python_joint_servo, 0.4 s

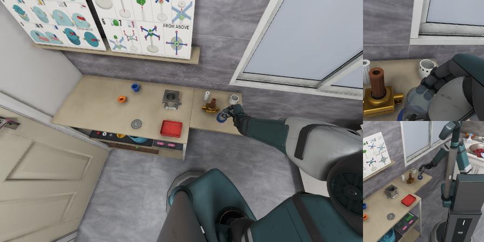R joints -50 18 132 -16 44, 357 413 141, -15 48 -86, 96 28 -1, 35, tips 15 21 124, 21 70 126, 4 72 125. Torso joints 628. Base. Head 61 64. Camera -30 228 739, 21 39 -90, 88 -48 0
arm.servo_j([-0.879, 0.312, 2.307, -0.282, 0.772])
arm.gripper.move(0.035)
arm.move_thumb(0.015, 0.021, 0.124)
arm.move_index(0.021, 0.070, 0.126)
arm.move_middle(0.004, 0.072, 0.125)
torso.move(0.628)
base.move(0.000, 0.000, 0.000)
head.move(1.073, 1.113)

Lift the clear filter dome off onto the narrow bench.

arm.servo_j([-0.879, 0.495, 2.302, -0.459, 0.771])
arm.gripper.move(0.020)
arm.move_thumb(0.018, 0.046, 0.117)
arm.move_index(0.020, 0.052, 0.121)
arm.move_middle(0.004, 0.065, 0.123)
